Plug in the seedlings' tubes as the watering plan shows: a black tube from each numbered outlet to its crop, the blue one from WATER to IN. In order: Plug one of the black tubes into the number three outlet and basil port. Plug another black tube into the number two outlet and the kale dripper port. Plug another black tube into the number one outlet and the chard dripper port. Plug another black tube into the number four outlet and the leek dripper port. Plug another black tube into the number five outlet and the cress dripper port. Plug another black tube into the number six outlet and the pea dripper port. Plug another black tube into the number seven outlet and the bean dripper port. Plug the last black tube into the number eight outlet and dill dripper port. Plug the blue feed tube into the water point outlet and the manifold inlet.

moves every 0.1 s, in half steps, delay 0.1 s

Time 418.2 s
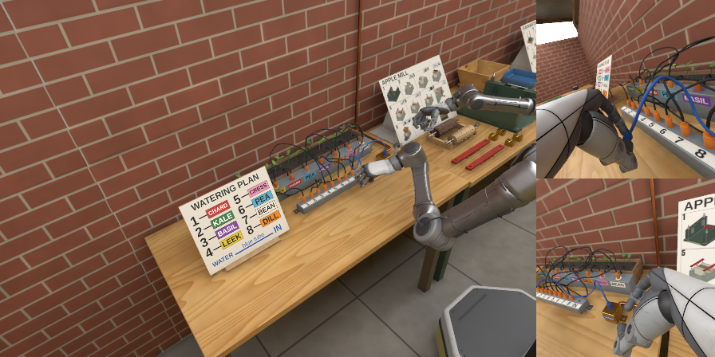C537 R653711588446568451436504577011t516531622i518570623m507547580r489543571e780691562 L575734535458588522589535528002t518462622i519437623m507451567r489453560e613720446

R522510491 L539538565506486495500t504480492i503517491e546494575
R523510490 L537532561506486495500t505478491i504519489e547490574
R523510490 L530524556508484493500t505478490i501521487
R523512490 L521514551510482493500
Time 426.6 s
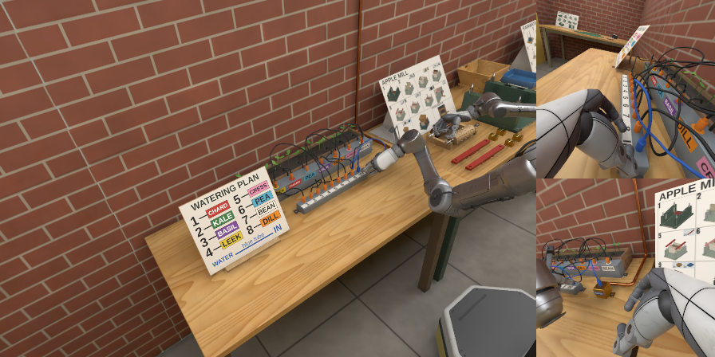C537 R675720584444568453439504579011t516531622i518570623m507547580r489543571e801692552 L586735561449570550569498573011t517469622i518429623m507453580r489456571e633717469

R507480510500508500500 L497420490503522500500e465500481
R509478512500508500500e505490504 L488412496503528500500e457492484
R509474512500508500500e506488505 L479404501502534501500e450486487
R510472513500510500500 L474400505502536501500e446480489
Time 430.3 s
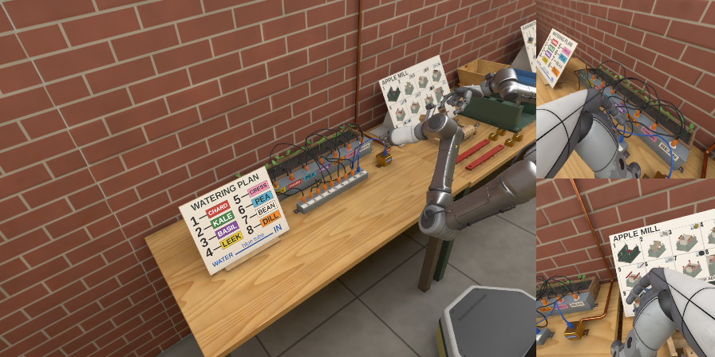C537 R685696601430567474469504595041t512511630i516590631m507547580r489543571e807686553 L607695551501566575600496503042t512489630i517409632m507453580r489456571e619720451

done
